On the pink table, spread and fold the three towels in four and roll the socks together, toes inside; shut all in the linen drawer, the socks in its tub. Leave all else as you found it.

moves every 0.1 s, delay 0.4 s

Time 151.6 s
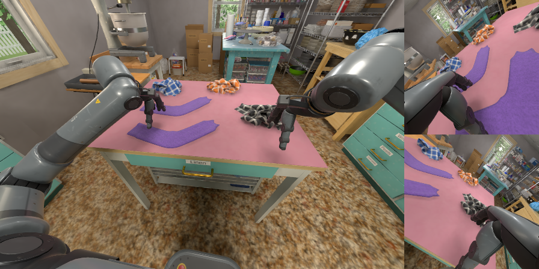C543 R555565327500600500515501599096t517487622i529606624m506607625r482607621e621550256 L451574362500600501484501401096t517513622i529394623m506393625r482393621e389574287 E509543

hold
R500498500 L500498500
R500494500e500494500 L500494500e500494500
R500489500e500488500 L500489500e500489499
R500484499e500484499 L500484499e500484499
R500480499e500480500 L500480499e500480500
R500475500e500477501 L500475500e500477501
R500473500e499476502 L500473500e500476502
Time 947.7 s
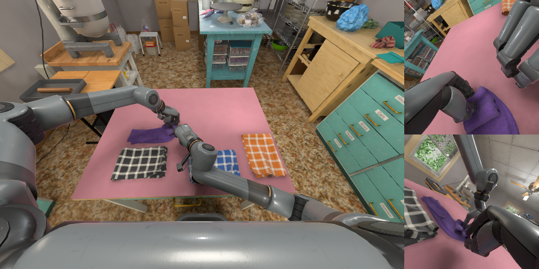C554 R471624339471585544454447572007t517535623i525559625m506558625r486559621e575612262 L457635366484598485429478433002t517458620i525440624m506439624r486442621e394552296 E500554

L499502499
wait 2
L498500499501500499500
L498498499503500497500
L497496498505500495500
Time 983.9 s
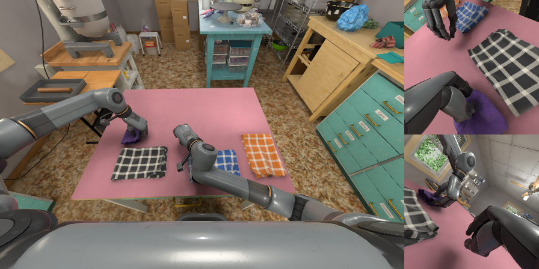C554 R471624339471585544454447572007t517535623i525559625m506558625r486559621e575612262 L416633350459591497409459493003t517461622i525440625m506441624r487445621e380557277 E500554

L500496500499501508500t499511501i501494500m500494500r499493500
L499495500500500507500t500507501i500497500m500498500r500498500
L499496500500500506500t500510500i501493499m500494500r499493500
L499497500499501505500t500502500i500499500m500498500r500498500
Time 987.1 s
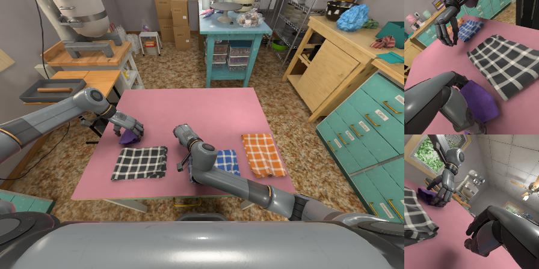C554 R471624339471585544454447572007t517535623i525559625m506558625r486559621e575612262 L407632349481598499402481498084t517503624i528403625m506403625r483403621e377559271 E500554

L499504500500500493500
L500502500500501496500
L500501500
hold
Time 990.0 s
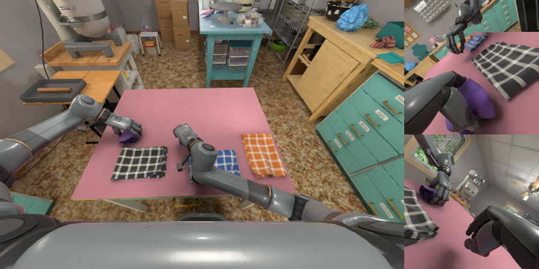C554 R471624339471585544454447572007t517535623i525559625m506558625r486559621e575612262 L408635350505600499400505500053t517489624i527418625m506421625r485421621e379566272 E500554

Lt502472494i499515497m500511498r501506500
Lt501482497i499511499m500508499r501506500
Lt500495500i500505500m500506500r501507500
Li500503500m500505500r501507500
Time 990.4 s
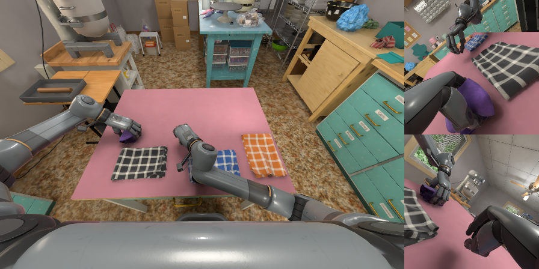C554 R471624339471585544454447572007t517535623i525559625m506558625r486559621e575612262 L408635350505600499400505500039t517480623i526425624m506424624r485425621e379566272 E500554

Lt500501500i500503500m500504500r501507500
Lt500502500i500502500
Lt499502501i500501501m500502501r500504499
Lt499502501i500500501
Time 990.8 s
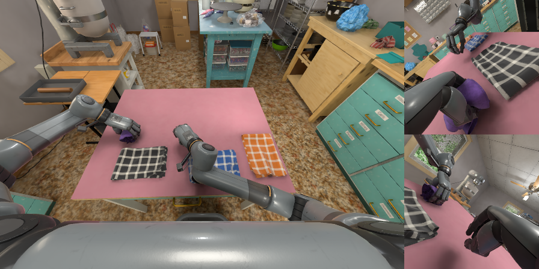C554 R471624339471585544454447572007t517535623i525559625m506558625r486559621e575612262 L408635350505600499400505500020t518469622i525433623m506432624r486432622e379566272 E500554

Lt499501501
Li500501500m500502500r500503500
hold
Lm500502500r500503500
hold
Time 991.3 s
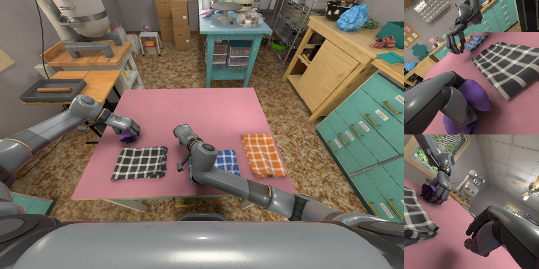C554 R471624339471585544454447572007t517535623i525559625m506558625r486559621e575612262 L408635350505600499400505500023t517474623i525433625m506435625r486438621e379566272 E500554

L500501500
L500500500
L500497500t500502500i500498500m500498500r500497500
L500493500t500501500i500499500m500497500r500495500
L499488500500499499500t500507500i501493500m500490500r499488500
L499484500500498498500t500501500i500498500m500496500r499493500
L500481499500498498500t500504500i500496500m500495500r499494500
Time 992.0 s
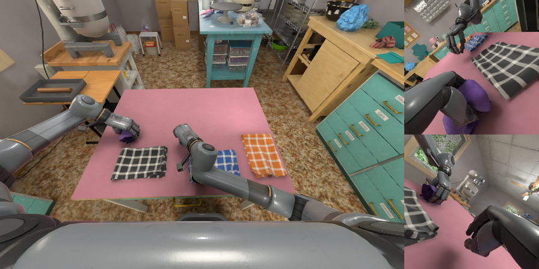C554 R471624339471585544454447572007t517535623i525559625m506558625r486559621e575612262 L408635350505600499400505500024t517474623i525433625m506435625r486438621e379566271 E500554

L500479499501498498500t500501500i500499500m500499500
L500479498501496497500
L500479497500495497500
L500479495500494496500
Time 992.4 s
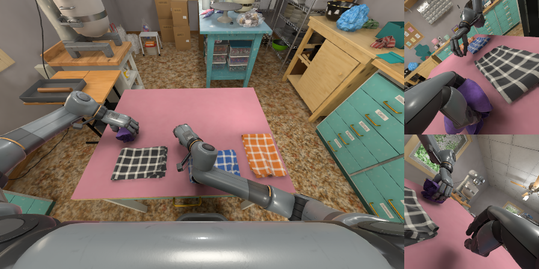C554 R471624339471585544454447572007t517535623i525559625m506558625r486559621e576612262 L408628350507600499400507498034t517478623i526428625m506428625r485428621e377563270 E500554

L501480493501492496500
L502481492501490495500
L502482491501489495500
L501484490501489495500
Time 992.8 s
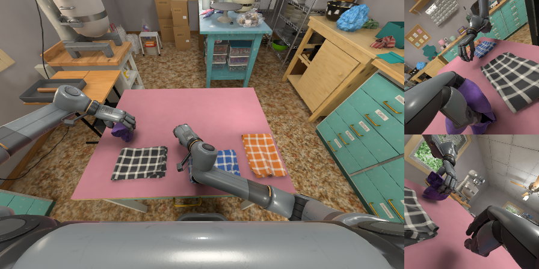C554 R471624339471585544454447572007t517535623i525559625m506558625r486559621e575612262 L408619348511599501401512490036t517480624i526427625m506427625r485427621e374558265 E500554

L501486490501489495500
L502488491501490496500
L502490492501492496500
L501492494501494497500
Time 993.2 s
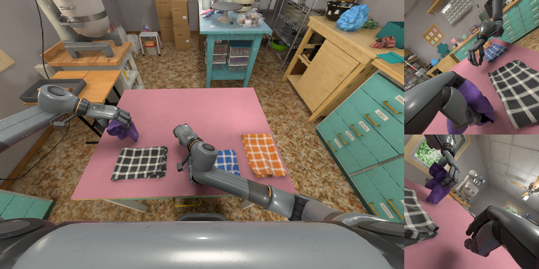C554 R471624339471585544454447572007t517535623i525559625m506558625r486559621e576612262 L409611344518598505405519475036t517480624i526427625m506427625r485427621e371551255 E500554

L501495496501496498500
hold
L500500500500499499500
hold
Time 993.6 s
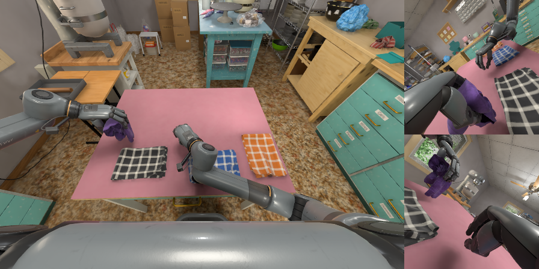C554 R471624339471585544454447572007t517535623i525559625m506558625r486559621e575612262 L410606341522597509410524463036t517480624i526427625m506427625r485427621e370544248 E500554

hold
hold
hold
hold
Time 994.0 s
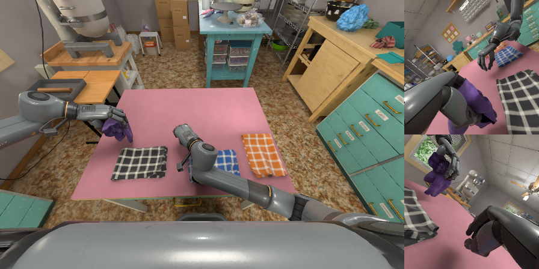C554 R471624339471585544454447572007t517535623i525559625m506558625r486559621e576612262 L410606341524597510411526461036t517480624i526427625m506427625r485427621e370542247 E500554

hold
hold
hold
hold
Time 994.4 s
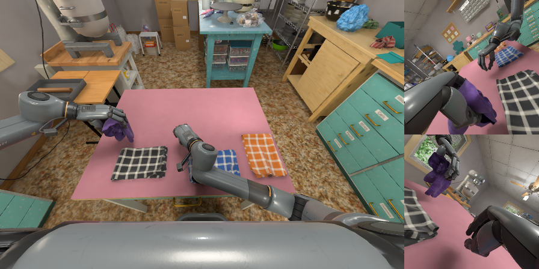C554 R471624339471585544454447572007t517535623i525559625m506558625r486559621e575612262 L410606341524597510411526461036t517480624i526427625m506427625r485427621e369542247 E500554

hold
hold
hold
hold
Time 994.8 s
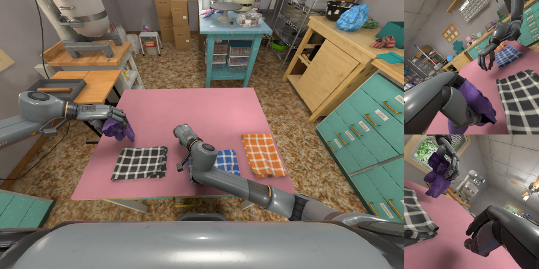C554 R471624339471585544454447572007t517535623i525559625m506558625r486559621e575612262 L410606341524597510411526461036t517480624i526427625m506427625r485427621e369543247 E500554

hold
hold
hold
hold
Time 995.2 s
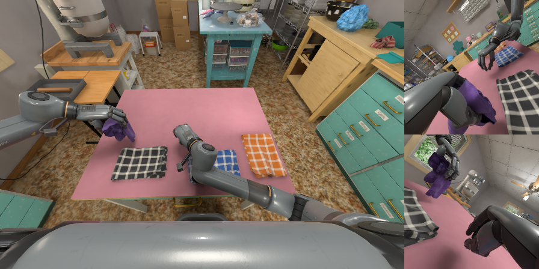C554 R471624339471585544454447572007t517535623i525559625m506558625r486559621e575612262 L410606341524597510411526461036t517480624i526427625m506427625r485427621e370543247 E500554

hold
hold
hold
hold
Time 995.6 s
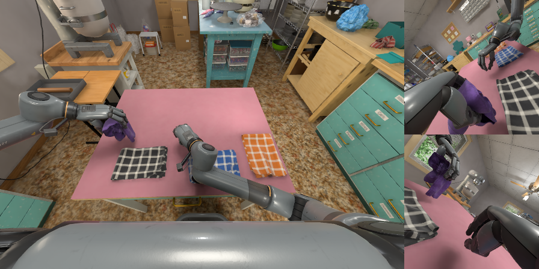C554 R471624339471585544454447572007t517535623i525559625m506558625r486559621e575612262 L410606341524597510411526461036t517480624i526427625m506427625r485427621e370543247 E500554

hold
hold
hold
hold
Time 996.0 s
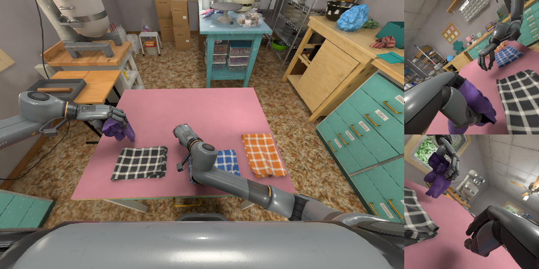C554 R471624339471585544454447572007t517535623i525559625m506558625r486559621e575612262 L410606341524597510411526461036t517480624i526427625m506427625r485427621e370543247 E500554

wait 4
Lt500497500i500503500m500503500r500503499
Lt500492499i500505499m500503499r501507499
Lt501484497i499509498m500505498
Lt501481495i499510497m500506498r500505500
Lt501484496i499509498m500506499r500503500
Lt501488496i499507498m500505499r500503500
Lt501494499i500505500r500504500
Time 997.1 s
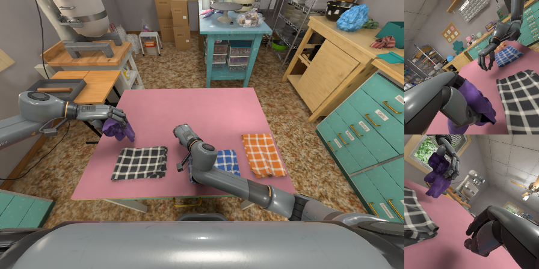C554 R471624339471585544454447572007t517535623i525559625m506558625r486559621e575612262 L410606341524597510411526461028t517475623i526431624m506430624r485431621e370543247 E500554

Lt501498500i500503500m500503500r500504500
Lt500501501i500501501m500502501r500504500
Lt500502501
Lt500502501i500501500r500503500
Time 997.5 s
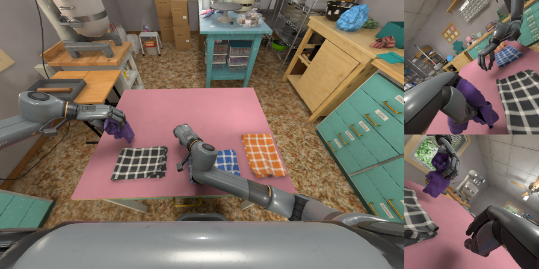C554 R471624339471585544454447572007t517535623i525559625m506558625r486559621e575612262 L410606341524597510411526461009t517462620i525438623m506435623r486435621e370543247 E500554

Lt500502501i500501500r500503500
Lt500502501 B496500500
Li500500501 B487500500
B476500500
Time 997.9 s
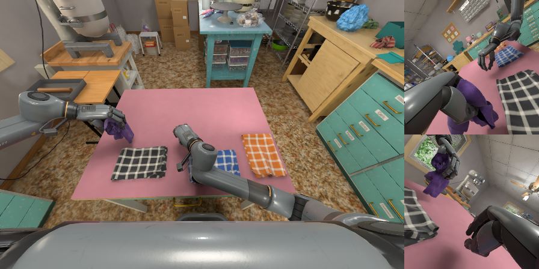C554 R471624339471585544454447572007t517535623i525559625m506558625r486559621e575612262 L410606341524597510411526461013t517466622i525437624m506436624r486439621e370543247 E500554

Lm500501500r500502500 B465500501
B455500501
Li500501499 B448500501
Lm500501500 B442500501
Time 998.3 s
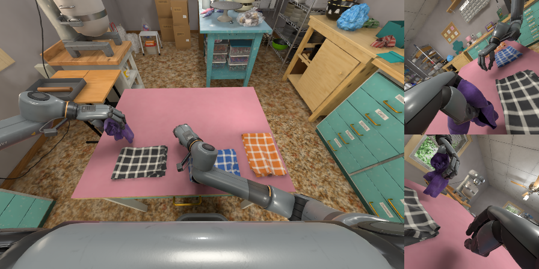C555 R471624339471585543454448572007t517535623i525559625m506558625r486559621e575612259 L410606340524597509411525461016t517469623i525437625m506437624r486441621e369542244 E500554

B438500502
B436500502
B436500502
B438500502
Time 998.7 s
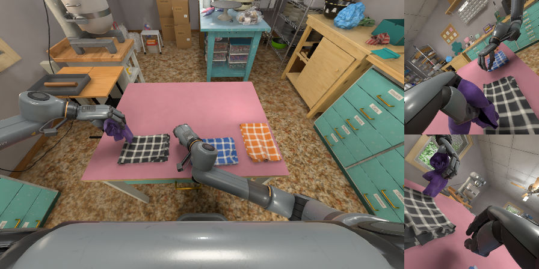C554 R471624339471585544454447572007t517535623i525559625m506558625r486559621e575612258 L410606341524597510411526461016t517469623i525437625m506437624r486442621e369543243 E500554

B444500502
B450500502
B459500501
B468500501
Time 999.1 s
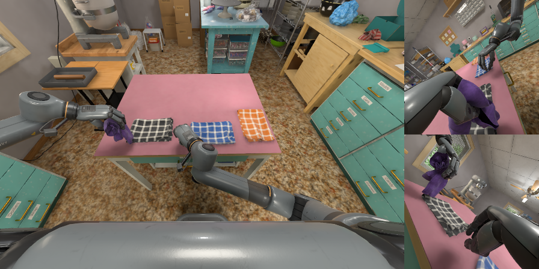C554 R471624339471585544454447572007t517535623i525559625m506558625r486559621e575612259 L410606341524597510411526461015t517469623i525437624m506438625r486442621e369543244 E500554

B479500501
B491500500
hold
hold
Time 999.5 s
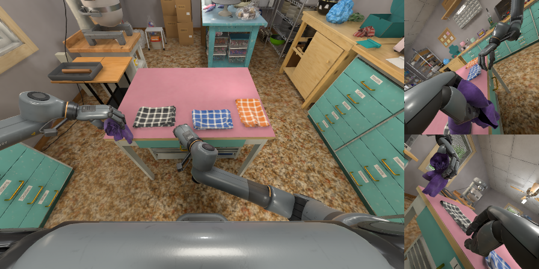C554 R471623340471585544454447572007t517535623i525559625m506558625r486559621e575612261 L410606341524597510411526462015t517469623i525437624m506438625r486442621e370543246 E500554

hold
hold
hold
hold
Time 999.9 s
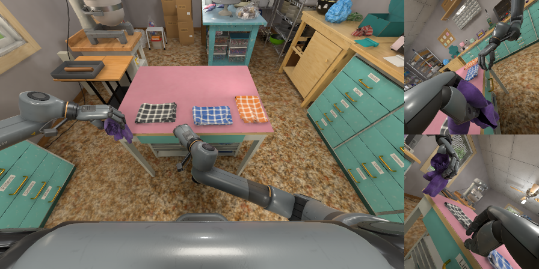C554 R471624339471585544454447572007t517535623i525559625m506558625r486559621e575612262 L410606341524597510411526461015t517469623i525437624m506438625r486442621e370542247 E500554

hold
hold
hold
hold
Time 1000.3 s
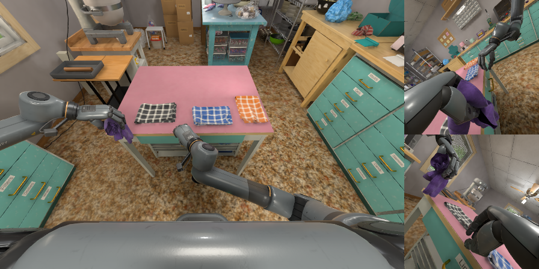C554 R471623339471585544454447572007t517535623i525559625m506558625r486559621e575612262 L410606341524597510411526461015t517469623i525437624m506438625r486442621e369543247 E500554

hold
hold
R501502500501502500500
R503504499502504501500t500499500i500501500m500501500r500501500
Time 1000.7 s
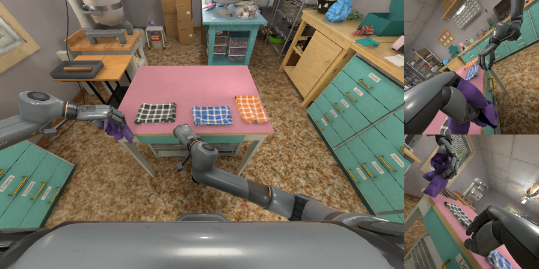C554 R471624339471585544454447572007t517535623i525559625m506558625r486559621e575612262 L410606341524597510411526461015t517469623i525437624m506438625r486442621e370543247 E500554

R504507498502506501500
R505509498503507501500t500498500i500502500m500502500r500502500
R507513499504509501500
R507515500504510502500t500497500i500502500m500503500r500502500
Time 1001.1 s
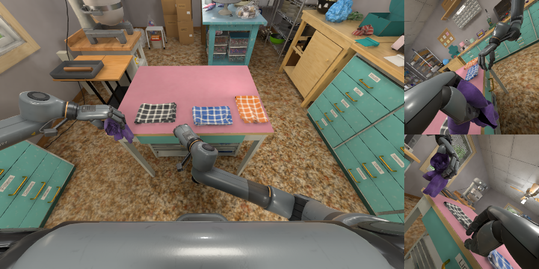C554 R471624339472585545456447572007t517535623i525559625m506558625r486559621e575613260 L410606341524597510411526461015t517469623i525437624m506438625r486442621e369543247 E500554

R506516500504511502500m500502500
R505517499504511501500t500497500i500503500m500503500r500503500
R505519500505510501500
R505521501505510501500t500497500i500503500m500502500r500503500
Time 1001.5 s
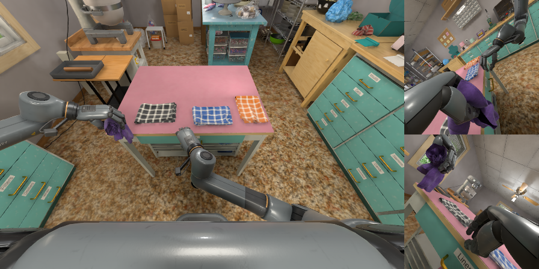C554 R474629339476582552466442574011t517533623i525560625m506560625r486561621e571616251 L410606341524597510411526461015t517469623i525437624m506438625r486442621e369543247 E500554

R504523501504510501500m500502500
R502524502504510501500t500497500i500503500m500503500r500503500
R501526504505510501500
R500526506505509501500t500498500i500502500m500502500r500502500
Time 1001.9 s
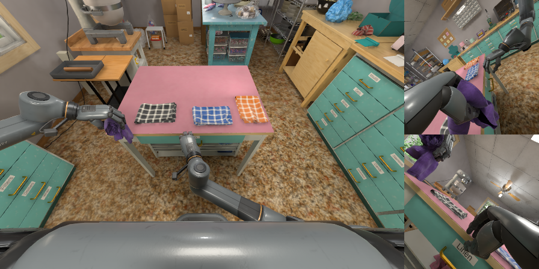C554 R477637340484578561480437575017t517530623i525563625m506563625r486564621e566618246 L410606341524597510411526461015t517469623i525437624m506438625r486442621e370543247 E500554

R499523509503507501500
R499519511502505500500i500501500m500501500
R500514509501503500500
R500509506501502500500
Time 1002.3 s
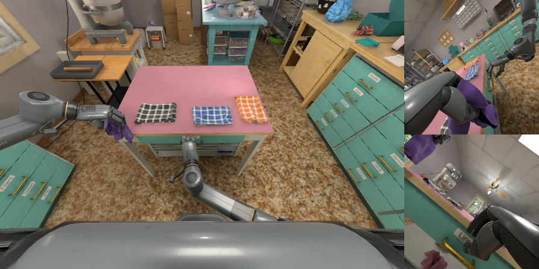C554 R478648342493573568493432573023t517527623i525566625m506566625r486567621e559619247 L410606341524597510411526461015t517469623i525437624m506438625r486442621e370542247 E500554

R500504503
hold
hold
hold
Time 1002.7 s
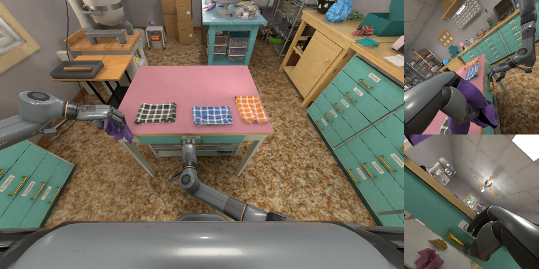C554 R478656346498571571498429571024t517527623i525567625m506567625r486567621e555618251 L410606341524597510411526461015t517469623i525437624m506438625r486442621e370542247 E500554

R500504503
R500507506
R500507507
R500507507
R500507506
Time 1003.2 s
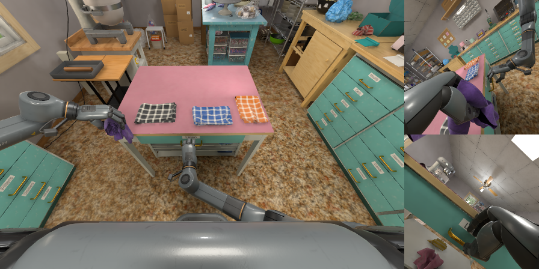C554 R478657346498571571498429571024t517527623i525567625m506568625r486567621e554618252 L410606341524597510411526461015t517469623i525437624m506438625r486442621e369543247 E500554

R500506506
R500505505
R500504503
R500502502
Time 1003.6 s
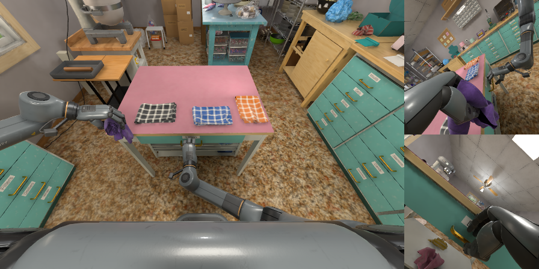C554 R478660350498570571498429570024t517527623i525567625m506568625r486567621e553618255 L410606341524597510411526461015t517469623i525437624m506438625r486442621e370542247 E500554

hold
hold
Rt500502500i500498500m500498500r500498500
Rt500504499i500497499
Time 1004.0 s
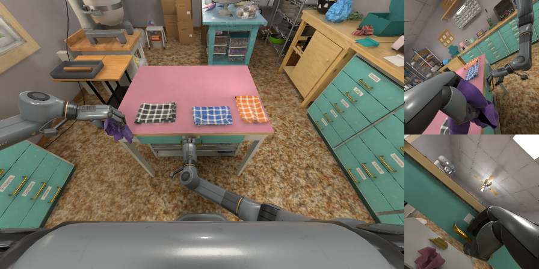C554 R477662351498571571498429571024t517527623i525567625m506568625r486567621e551617256 L410606341524597510411526461015t517469623i525437624m506438625r486442621e370542247 E500554

Rt500501500i500498500m500498500
Rt500504499i500497499
Rt501510498i500494499m500497499r500497500
Rt500502501i500497500m500497500
Rt500503499i500498499m500498499r500495500
Rt501513496i500494498m500496499
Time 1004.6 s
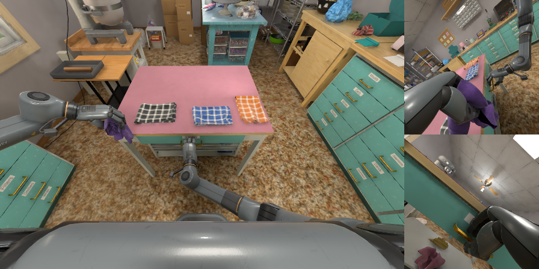C554 R477662352498571571498429571019t517529623i525565624m506565625r486565621e551617256 L410606341524597510411526461015t517469623i525437624m506438625r486442621e370543247 E500554

Rt502517494i499492497m500496498
Rt503523490i499489496m500494497
Rt503525488i499489495m500495497
Rt504526488i499486495m500494498r500499500
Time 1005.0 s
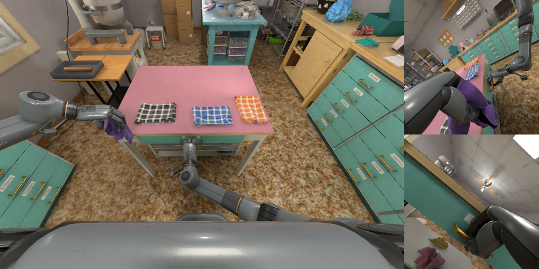C554 R477662352498571571498429571010t517534622i525559623m506562624r486561621e552617256 L410606341524597510411526461015t517469623i525437624m506438625r486442621e370543247 E500554

R500498501m500494499r500497500
Ri499485495m500494499r500496500
Rt504527488i499484494m500493498r500496500
Rt504527487i499484493m500492497r500494498
Rt504528487i499484493r500494497
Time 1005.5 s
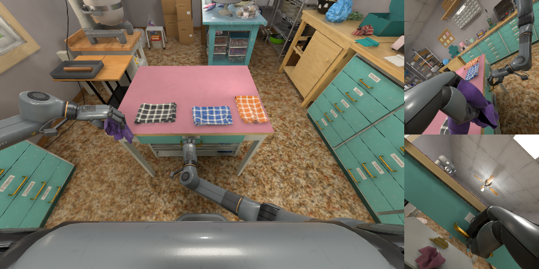C554 R478663351498571571498429571004t517538621i524558623m506558622r486559621e552617256 L410606341524597510411526461015t517469623i525437624m506438625r486442621e370542247 E500554

Rt504526488
Rt504518493i499491497m500496499r500498499
Rt503513495i499494498m500497499r500500501
Rt502508497i500497499m500498500r500501501
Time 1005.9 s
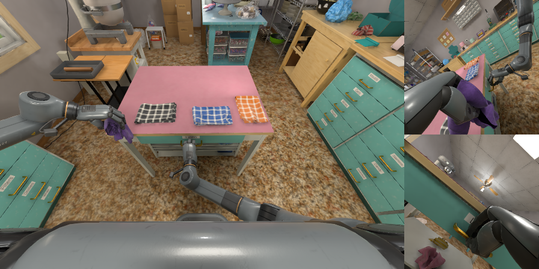C554 R477662351498570571498429570000t516539621i524555623m506556623r487555621e552617256 L410606341524597510411526461015t517469623i525437624m506438625r486442621e369543247 E500554

Rt502503499i500499500m500500501
R502503503t501498501i500502501m500501501
R502504500t501498501i500502501m500502501
R501504498t501499501i500501500m500501500
R501503496
R501503494i500499500m500499500
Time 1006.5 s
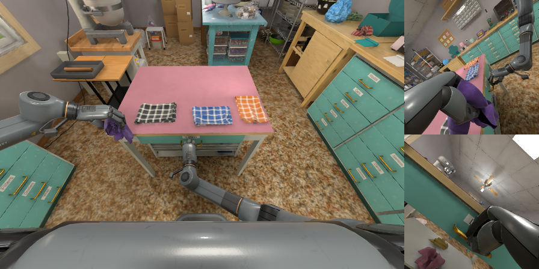C554 R477661351498570571498429570000t516542621i524553623m506555623r487553620e552617256 L410606341524597510411526462015t517469623i525437624m506438625r486442621e369543248 E500554

R501502493
R500502493
R500502494
R500502496
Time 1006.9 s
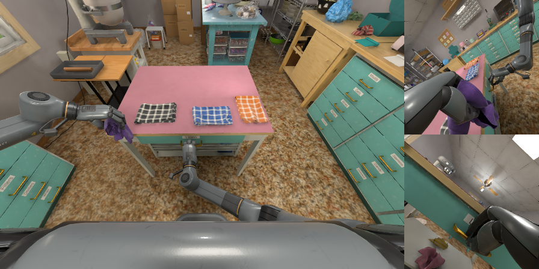C554 R477662349498570571498429570000t517541622i524556623m506558624r487554621e552618254 L410606341524597510411526461015t517469623i525437624m506438625r486442621e370543247 E500554

Rt500502500i500498500m500498499
R500500500t500494502i500504501m500503500r499506501
Rt500492502i501506501m500505501r499508501
R500499500t500495502i500503501m500502501r500504500
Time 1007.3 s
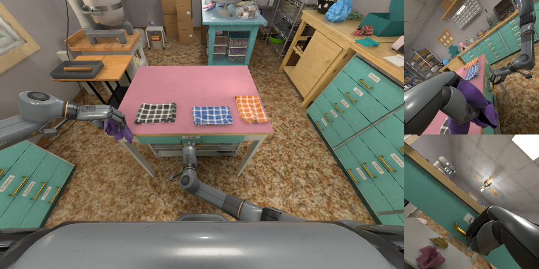C554 R478662347498571571498429570000t517541622i524555624m506557624r487554620e553618253 L410606341524597510411526461015t517469623i525437624m506438625r486442621e370543247 E500554

R499498500t500493500i501506500m500505500r499506500
Rt500499500i500501500m500500499r500500499
R500499501t500495500i501505500m500505500r500505500
R500499503t500499500i500501500m500501500r500501500
